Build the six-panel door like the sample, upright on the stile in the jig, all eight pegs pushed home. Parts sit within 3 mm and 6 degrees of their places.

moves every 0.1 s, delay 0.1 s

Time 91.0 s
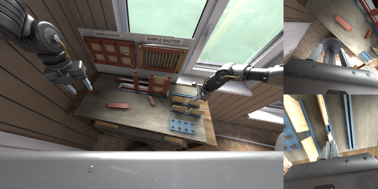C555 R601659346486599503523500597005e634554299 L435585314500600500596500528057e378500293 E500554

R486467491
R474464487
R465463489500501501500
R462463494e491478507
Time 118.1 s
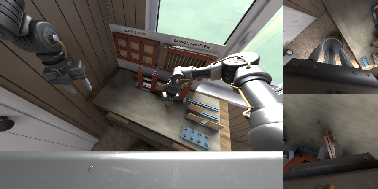C555 R550665345500600500401500489021e596562324 L434585314500600500596500528057e381492288 E500554

R492462509499483499500
R492465511499482499500
R493467512499482499500
R493468513499482499500
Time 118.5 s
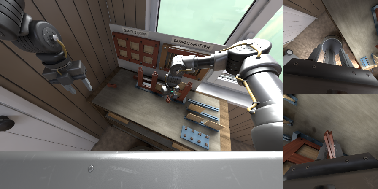C555 R547650349502600499406501465021e593551326 L434585314500600500596499528057e381492288 E500554

R493467513499482499500e487472502
R492467514499482499500e485472502
R492466515499482500500e486474501
R492467515499482500500e487476500
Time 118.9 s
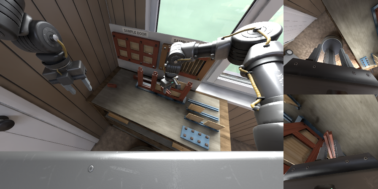C555 R543637355503600498419501441021e587540327 L434586314500600501596499528057e381492288 E500554

R493467515500482501500e489475498
R493466517500481501500
R494466521500482501500
R494469524500482501500
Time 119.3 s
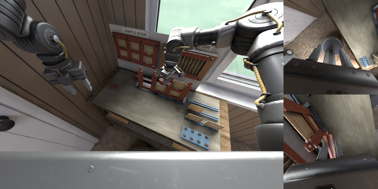C555 R541624361502600498435500424021e583532326 L434585314500600500596500528057e381492288 E500554

R498474528501484502500
R501481529501486502500
R503491525501490501500
R504499520501493500500
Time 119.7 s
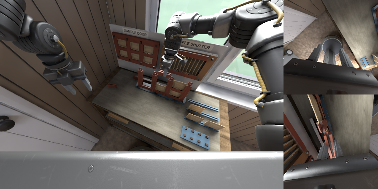C555 R540614372500600499453499412021e577526326 L434585314500600501596499528057e381492288 E500554

R502502511
R501502504
hold
hold
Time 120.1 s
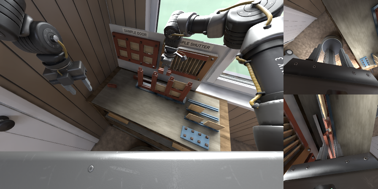C555 R541615377500600500457500410021e573527326 L434585314500600500596499528057e381492288 E500554

hold
hold
R500500500
hold
R500500500
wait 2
R500501500501500500500
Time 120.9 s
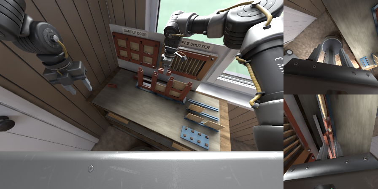C555 R541615377500600500457500410021e573527326 L434585314500600500596499528057e381492288 E500554

R500503500
R500509500
R501514500500499500500
R501517500
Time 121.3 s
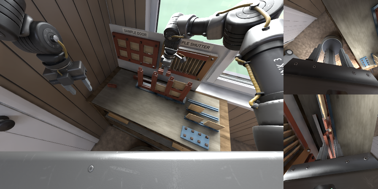C555 R541619377500600501457501410021e574529327 L434585314500600500596499528057e381492288 E500554

R500517501
R500518500
R500518500
R500520500
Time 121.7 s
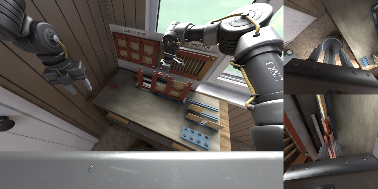C555 R541625377500600501458501409021e574533328 L434585314500600500596499528057e381492288 E500554

R500523500e496513503
R500529500e496516503
R500533500
R500532499
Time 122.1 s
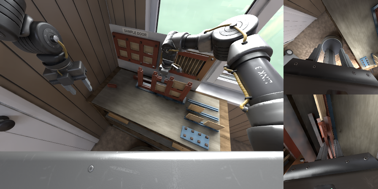C555 R541636377500600500457501409021e573539329 L434586314500600501596499528057e381492288 E500554

R500526500
R500520500
R500516500
R500509500
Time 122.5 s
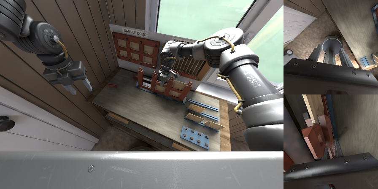C555 R541647377500600501458501409021e571548330 L434585314500600500596499528057e381492288 E500554

hold
hold
R500501500500500500517
hold
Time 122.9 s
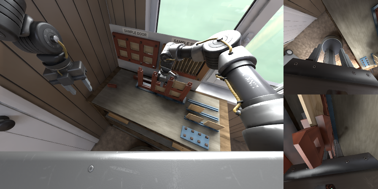C555 R541648377501600501458501409021e571549330 L434586314500600501596499528057e381492288 E500554

hold
hold
hold
hold
R500492499
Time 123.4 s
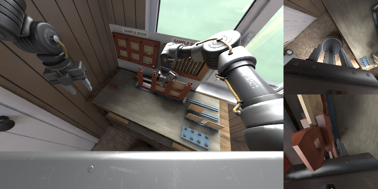C555 R541649377501600501458501409038e571549330 L434586314500600500596499528057e381492288 E500554

R500480499
R496471492
R490469478
R489473464500500500482e520472494
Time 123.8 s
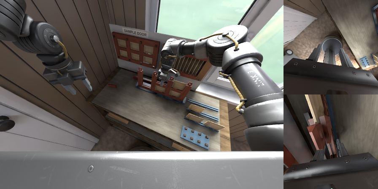C555 R540640374500600501457501410038e575542329 L434586314500600500596499528057e381492288 E500554

R495478455
R511487454
R531495460
R545502467499501500500
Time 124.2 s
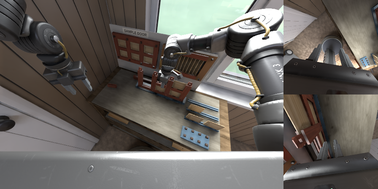C555 R539632359501600502458502409020e584535327 L435586314501600500596499528057e382493288 E500554

R552506471e551498482
R552508474
R552509476
R551510478
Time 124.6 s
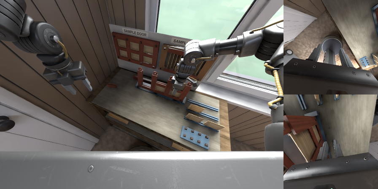C555 R562635345501600501457502410020e610535317 L434586314500600500596499528057e381493288 E500554

R553512479
R553515481e546515469
R553517482499500501500e543519467
R550519484e539522467
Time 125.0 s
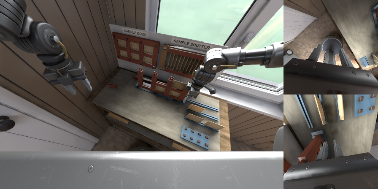C555 R581639337500600501457501410020e624539307 L434585314501600500596499528057e381492288 E500554

R544519488e531522471
R535520493
R524519498
R513514500
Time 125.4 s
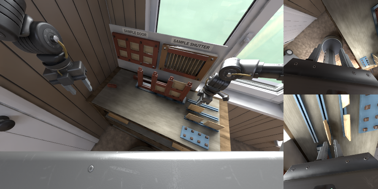C555 R599647332499600500457500410020e637548295 L434585314500600501596499528057e381493288 E500554

hold
R501501500
hold
hold
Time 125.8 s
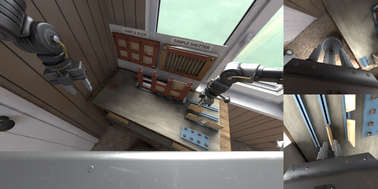C555 R603651332500600500457500410020e638550294 L434586314500600500596499528057e381492288 E500554

R499509500
R499518500
R499521500
R500517501
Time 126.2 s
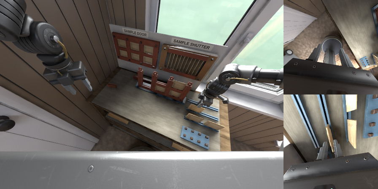C555 R603655332500600500457500410020e638552295 L434586314500600501596499528057e381492288 E500554

R500510500
R500503500500500500500
hold
R500500500500500500480
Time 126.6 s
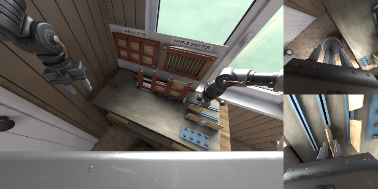C555 R603659332500600500457500410020e637555296 L434586314500600501596499528057e381492288 E500554

hold
hold
hold
hold
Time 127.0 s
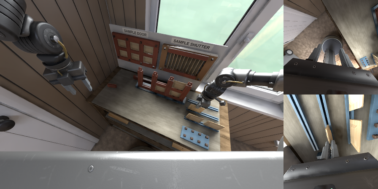C555 R603660332500600500457500410005e637555296 L434586314500600500596499528057e381492288 E500554

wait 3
R498486500
R495473501
R484462504e496477504
R472459507
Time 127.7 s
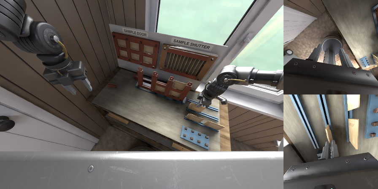C555 R602654332500600500457500410005e637552295 L434586314500600500596500528057e381492288 E500554

R462459509
R458461510
R457463512
R458464514
